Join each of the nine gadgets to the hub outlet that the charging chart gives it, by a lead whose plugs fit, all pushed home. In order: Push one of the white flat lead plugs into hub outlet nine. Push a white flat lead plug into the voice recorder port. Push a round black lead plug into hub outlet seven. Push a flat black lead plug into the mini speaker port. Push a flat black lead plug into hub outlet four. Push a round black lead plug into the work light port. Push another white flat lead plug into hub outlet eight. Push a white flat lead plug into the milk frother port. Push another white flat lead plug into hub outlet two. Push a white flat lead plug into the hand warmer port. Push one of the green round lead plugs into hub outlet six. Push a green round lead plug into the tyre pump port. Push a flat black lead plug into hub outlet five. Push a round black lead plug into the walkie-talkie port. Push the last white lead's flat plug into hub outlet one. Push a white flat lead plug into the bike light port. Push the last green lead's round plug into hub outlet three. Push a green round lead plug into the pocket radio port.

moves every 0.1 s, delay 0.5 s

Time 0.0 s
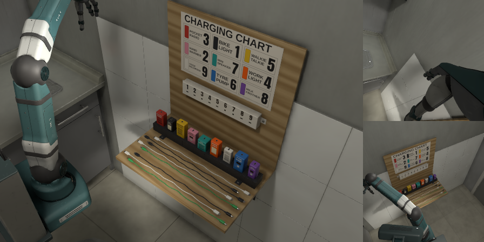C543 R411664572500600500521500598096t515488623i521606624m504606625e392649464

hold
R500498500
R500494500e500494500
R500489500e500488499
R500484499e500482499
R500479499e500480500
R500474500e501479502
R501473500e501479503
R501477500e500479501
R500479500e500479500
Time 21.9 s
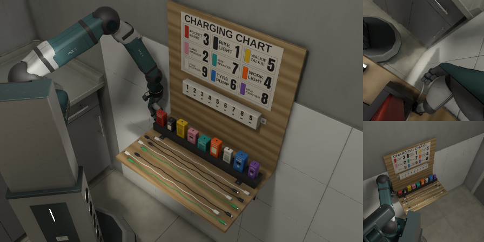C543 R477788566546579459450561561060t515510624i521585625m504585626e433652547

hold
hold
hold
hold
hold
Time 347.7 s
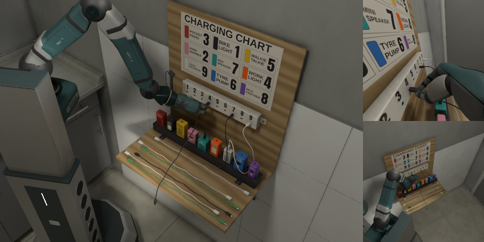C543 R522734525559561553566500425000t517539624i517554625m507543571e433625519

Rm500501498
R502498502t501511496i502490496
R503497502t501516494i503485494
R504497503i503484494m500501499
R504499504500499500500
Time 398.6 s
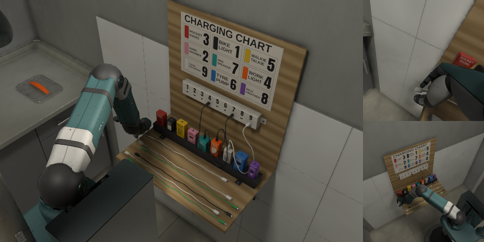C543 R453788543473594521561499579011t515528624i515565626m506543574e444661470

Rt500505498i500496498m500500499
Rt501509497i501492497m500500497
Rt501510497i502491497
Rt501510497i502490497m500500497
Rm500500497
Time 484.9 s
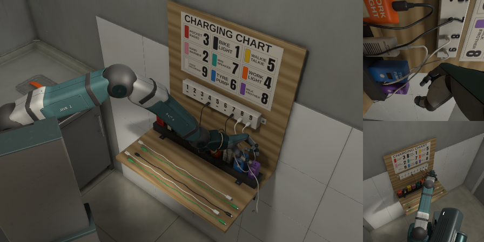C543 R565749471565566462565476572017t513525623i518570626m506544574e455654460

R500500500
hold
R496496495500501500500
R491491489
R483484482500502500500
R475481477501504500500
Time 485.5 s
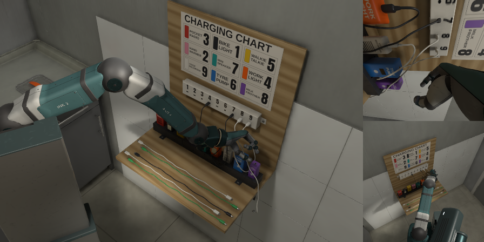C543 R564744469565566462566477572016t514526624i516568626m506544574e453649459

R465489479509507500500
R455501486519510500500
R450513494526512500500
R449521500531513500500
R448526502533513500500t501500500
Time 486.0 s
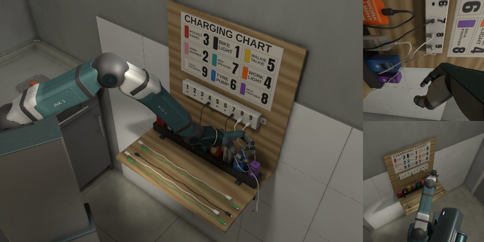C543 R558740464564565460568477570016t514526624i516568626m506544574e450643457

R448527503534512500500
R447528503534512500500
R448528503534511500500
R456524503529509500500
R467519503522506500500
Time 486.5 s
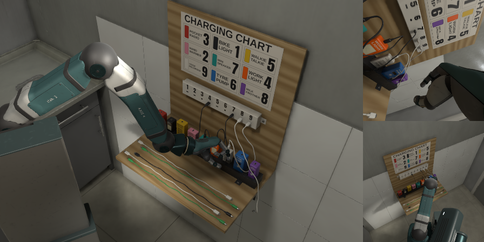C543 R533744461558579479578453541016t514526624i516568626m506544574e445634454

R481511502512504500500
R493504500
R498501500501500500500
hold
hold
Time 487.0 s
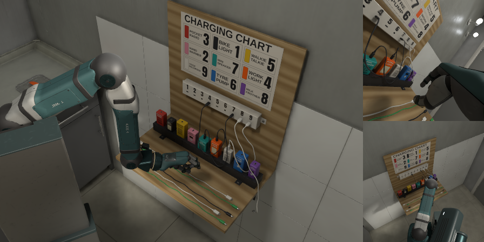C543 R508757464558581514582443494015t515526624i516568626m506544574e450642454

B498500501
B495500504
B490500508
B485500513
B480500517
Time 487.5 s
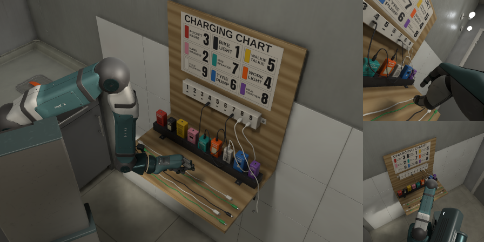C543 R504759465558579519581443488015t515526624i516568626m506544574e452646455

B476500520
B471499524
B467499528
B462499530
B458499532
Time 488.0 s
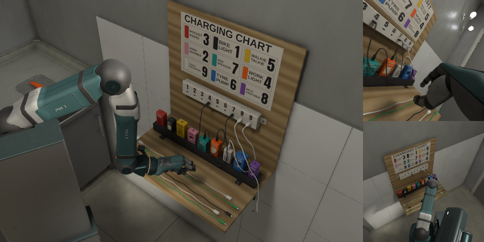C543 R506759463558579520582443490015t515526624i516568626m506544574e453646452

B455498536
B451498539
R500500501 B447498541
B444498543
B441497547
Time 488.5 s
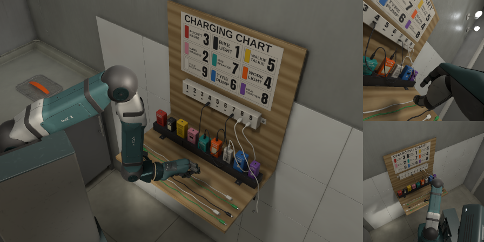C543 R510759460555579526582443498015t515526624i516568626m506544574e458646445

B438497550
B435497551
B433497552
B431496555
B429496556
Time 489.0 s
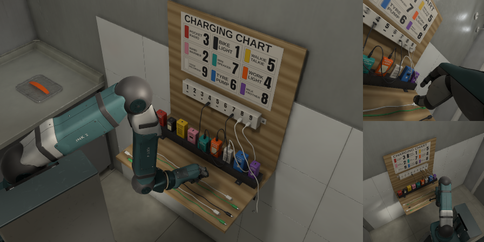C543 R518759455551579534582443511015t515526624i516568626m506544574e469646432

B427496556
B426496558
B425496559
B424495560
B424495560
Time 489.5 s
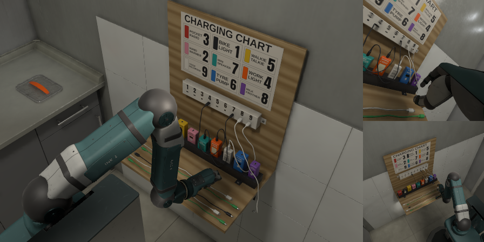C543 R528759451543579544578443527015t515526624i516568626m506544574e484646419

B423495559
B423496559
B424495559
B425495559
B425496558
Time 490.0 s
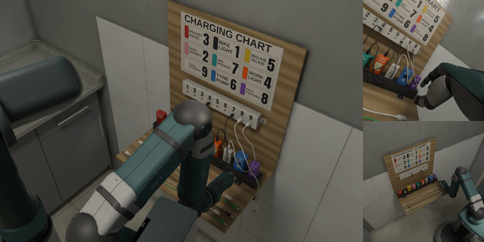C543 R541759449532579552570443544015t515526624i516568626m506544574e505646408

B427496556
B429496556
B431496555
B432496553
B434496551
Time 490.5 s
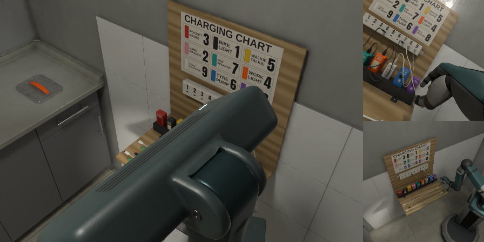C543 R555759449520579558558443558015t515526624i516568626m506544574e529646401

B438497548
B441497545
B443497544
B446497541
B450497538
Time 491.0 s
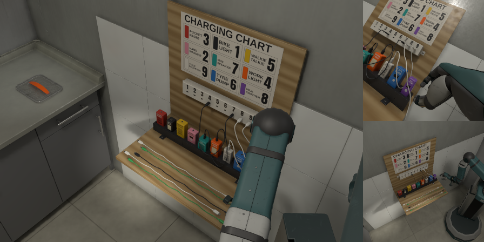C543 R567759452507579561545443569015t515526624i516568626m506544574e552646400

B454498534
B458498530
B461499527
B465499524
B470499520
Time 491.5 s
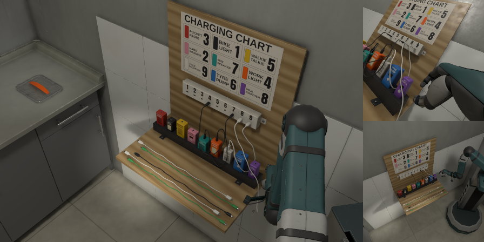C543 R576759457497579561532443576015t515526624i516568626m506544574e570646403

R500500500 B475499517
B479499513
B484500510
B488500507
B493500505
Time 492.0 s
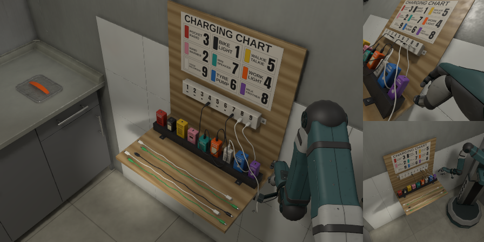C543 R582759461489579560523443579015t515526624i516568626m506544574e583646407

hold
hold
hold
hold
hold
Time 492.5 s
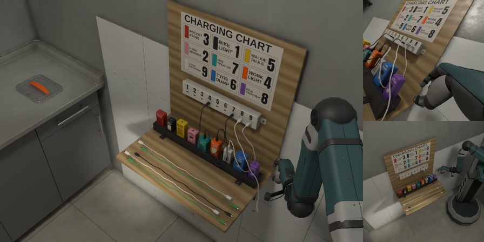C543 R585759463487579560520443580015t515526624i516568626m506544574e590646409

hold
hold
hold
R500501499500500501500
R501504492498502507500
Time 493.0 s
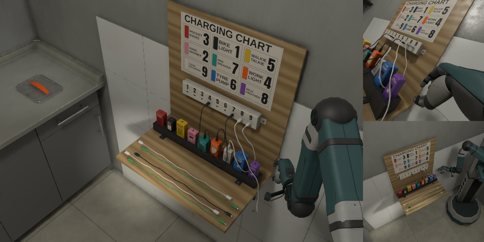C543 R585759463487579560520443580015t515526624i516568626m506544574e590646409

R502509484497505514500
R503514474495509522500
R503519466493512528500
R503523464493513530500
R502526467494514529500
R502530476494512525500
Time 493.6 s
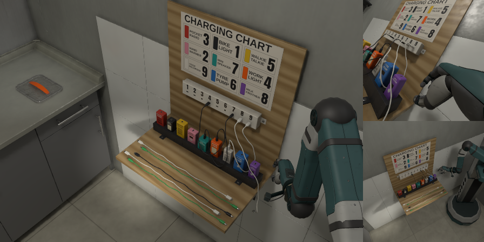C543 R585760461484579559523445580015t515526624i516568626m506544574e590646410

R501532485495510520500
R500532496497506512500
R500530506498503506500
R500528512
R500526513500500501500
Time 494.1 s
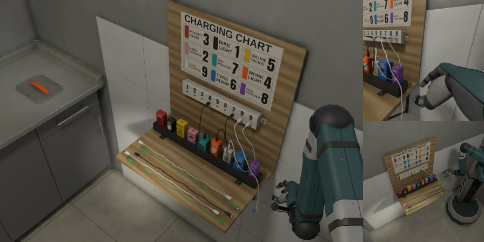C543 R585770445460572557560474576015t515526624i516568626m506544574e592656413

R500521511
R500515508
R500507504
hold
R501500500
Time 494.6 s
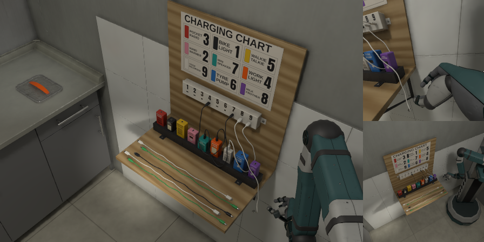C543 R585786444451565558571492570015t515526624i516568626m506544574e593672417

hold
hold
hold
hold
hold
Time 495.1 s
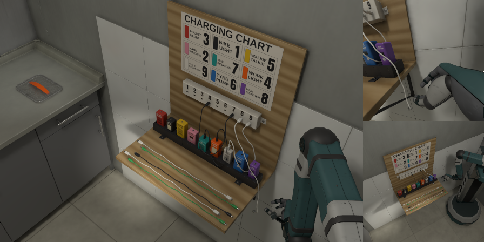C543 R584793448451565558571492570015t515526624i516568626m506544574e592678418

hold
R497502502t500497500i499504499
R493504505500499501500
R490507508501499502500
R488509510501498503500i500501500
R487510510501498503500
R487509510501498502500
R488508510500498502500
R489508510
R490508510500499502500
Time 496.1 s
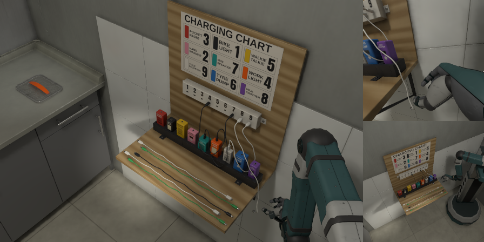C543 R582795450449563558571492570020t515523624i515572625m506544574e591680418

R490507509500499502500
R492506507500499501500
R494504505500499501500
R497502503
hold
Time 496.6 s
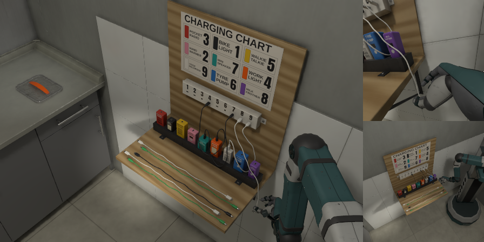C543 R575800455444561557568495573020t515523624i515572625m506544574e586685418

hold
hold
hold
hold
Rt500504500i500496500
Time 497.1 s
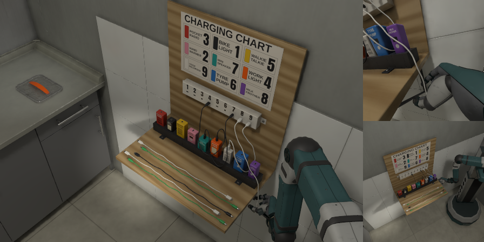C543 R571802459442559556567496574020t515523624i515572625m506544574e583687418

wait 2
Rt500503500i500496500
Rt500503500
Ri500496500
Rt500503500i500496500
Rt500503500i500496500
Rt500503500i500496500
Rt500503500i500496500
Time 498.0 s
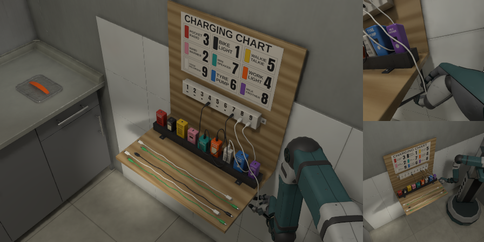C543 R571802459442559556567496574014t515527624i516568625m506544574e583687418

Rt500503500i500496500
Rt499503500i500495500
Rt499498500i500495500
Rt500497500i501495500
Ri501495500
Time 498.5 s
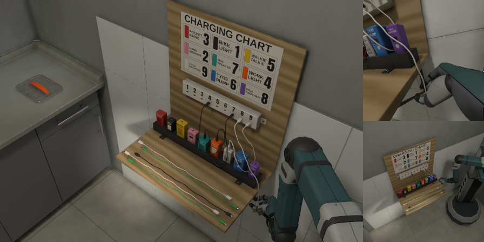C543 R571802459442559556567496574007t515532624i516562626m506544574e583687418

Rt501504500i501497499
hold
Rt500504500i501494498
Rt500504500
Rt500504500
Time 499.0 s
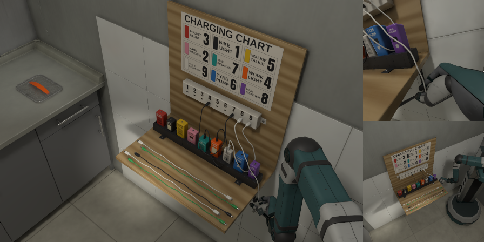C543 R571802459442559556567496574002t515533624i516555626m506544574e583687418

Rt500506500
Rt500507499
Rt500508499
Rt500509499
hold
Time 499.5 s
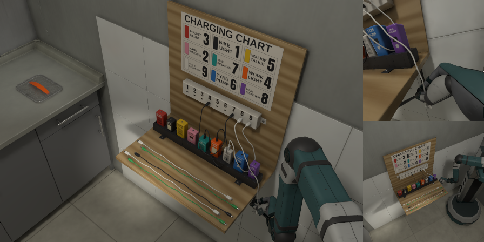C543 R571802459442559556567496574000t516535625i518547624m506544574e583687418

Rt500509499
Rt500507498i500496499
Rt501511496i501491497m500499499
Rt502516494i502486494m500500497
Ri503485494
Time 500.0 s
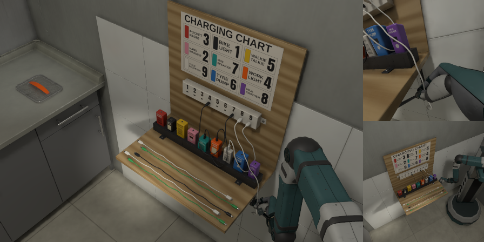C543 R571802459442559556567496574000t515538626i518548625m506544574e583687418

Rm501500497
Rm501500497
R501500499m500500497
R502499497m500500497
R504498493500501500500m500500497
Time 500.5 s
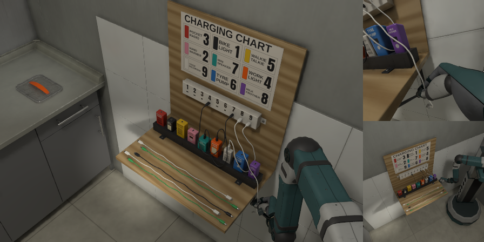C543 R571802459442559556567496574000t514540625i517550625m506544573e583687418

R507496489m500500497
R508495487500502500500m500500497
R509495487500502500500m500500497
R508493487m500501498
R507490486499501499500
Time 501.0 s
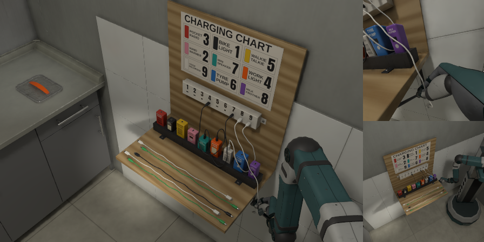C543 R572802458442559556567496574000t514540625i517549625m506544568e584687418

R505484486497501499500
R502479488495500499500
R500476490494500499500
R499474492494499499500
R498473492493499499500
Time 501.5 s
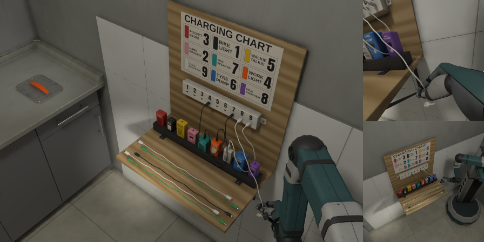C543 R576799452444560557570496572000t514540625i517549625m506544563e586685418

R497473492492499499500
R496474491492498499500
R494473490492498499500
R492473490491497499500
R490473490490496499500
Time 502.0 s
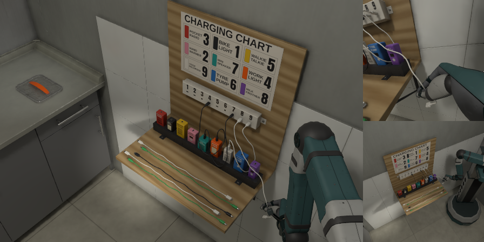C543 R577789445445565552570501572000t514540625i517549625m506545563e587671417

R487473490489496498500
R485474490489495498500
R484474490489494498500
R483474490488494498500
R484477491489494498500
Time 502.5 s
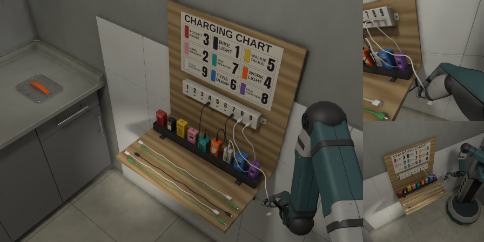C543 R575774440445573540568511573000t514540625i517549625m506545563e586648410

R487482493491495498500
R491488496494497499500
hold
R498499500
hold
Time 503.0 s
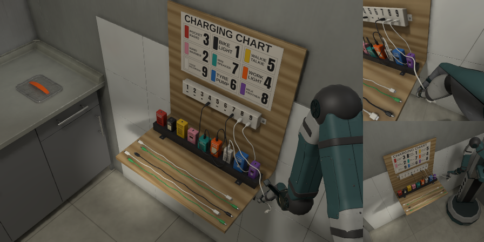C543 R568761434445581519561524575000t514540625i517549625m506545563e582625395

hold
hold
hold
hold
hold
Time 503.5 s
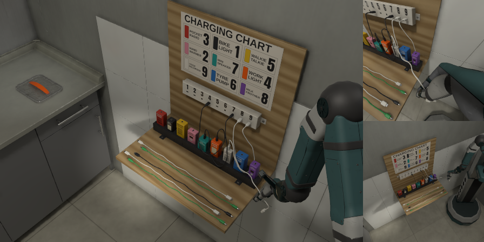C543 R564756431446583509558529576000t514540625i517549625m506545563e580618387

hold
R495499497499498500500
R488498493497496499500
R481497489496494499500
R476497486496493499500
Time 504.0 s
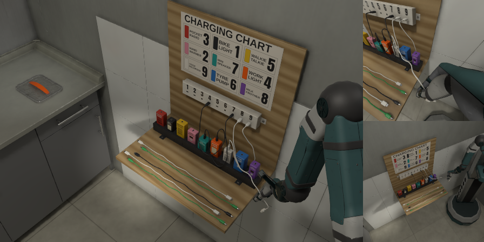C543 R564756431446583509558529576000t514540625i517549625m506545563e580618387

R473497485496492499500
R472497485496491499500
R470497486497491499500
R469498488498491500500
R468499491499492501500
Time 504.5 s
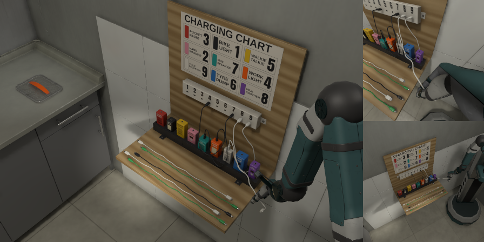C543 R560755428446584504555531578000t514540625i517549625m506545563e578617385

R468500493501492501500
R468502494503492502500
R468503496504493503500
R468505499505493503500
R468506502506492503500
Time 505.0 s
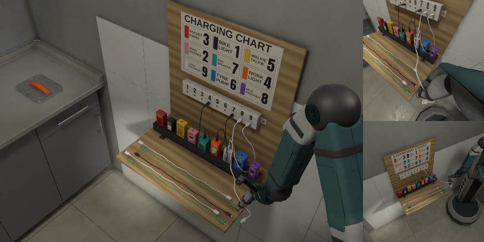C543 R546754421448585491542535583000t514540625i517549625m506545563e571615380

R470509504508492504500
R471510507509493504500
R473511509510493504500
R475512511511493504500
R477514511511494505500
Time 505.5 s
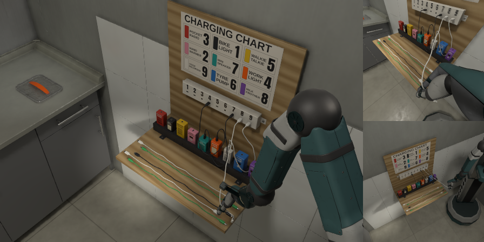C543 R530755419447584488529532590000t514540625i517549625m506545563e562618380

R479516510511495505500
R482518509511495504500
R485519509511495504500
R487520508511496504500
R490520507510497503500
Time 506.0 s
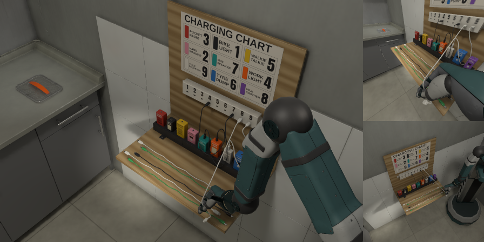C543 R515760424443582494514518597000t514540625i517549625m506545563e552627386

R492521506510497503500
R494521506510498503500
R495522506509498503500
R495522506509498503500
R495522506510498503500
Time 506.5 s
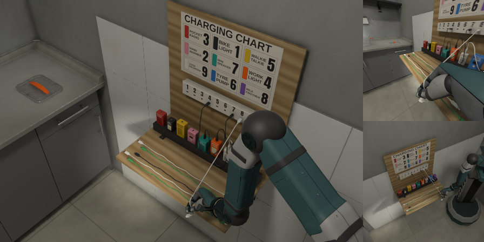C543 R505769430437577504505499600000t514540625i517549625m506545563e544643393

R495522506510498502500
R496518505508499502500
R498513504506499501500
R500507503
R501503502501500500500
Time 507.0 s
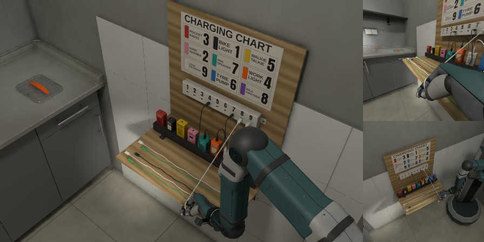C543 R500779433432572513501483599000t514540625i517549625m506545563e539660398

R501501501
hold
hold
hold
hold
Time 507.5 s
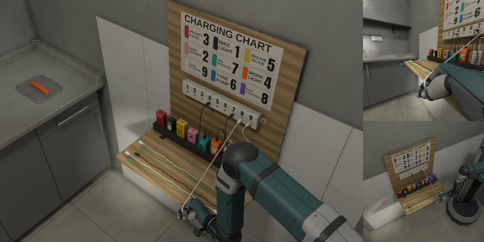C543 R498787436429568520499472596000t514540625i517549625m506545563e537673399

hold
hold
Rt502514495i502488495
Rt502505497i501497498m500499504
Rt502493499i499512501m500498508
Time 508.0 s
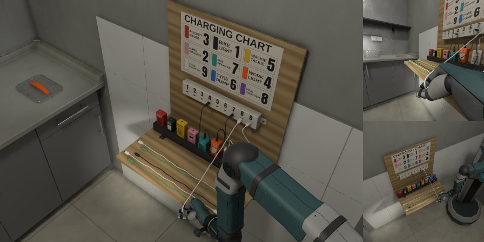C543 R498787436429568520500472596000t514540625i517549625m506545563e537673400

Rt501486499i498520501m500500507
Ri498516500m500500506
Ri499508500m500500502
Rm500500502
Rm500500502
hold
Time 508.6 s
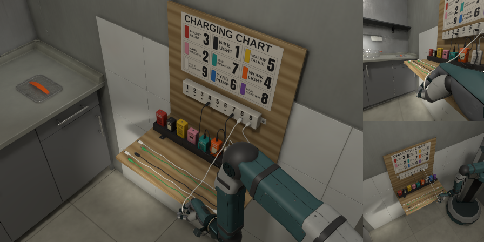C543 R498787436429568520500472596000t515539624i517552625m506544567e537673400

hold
hold
hold
hold
R501501499
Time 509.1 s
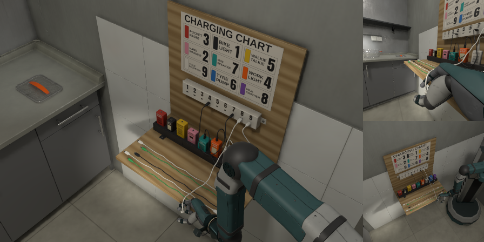C543 R498787436429568520500471596014t515526624i515567626m507544573e537673400

R502501497501499499500
R504502495
R504502495501499498500
R505503494501499497500
R505503492501499497500
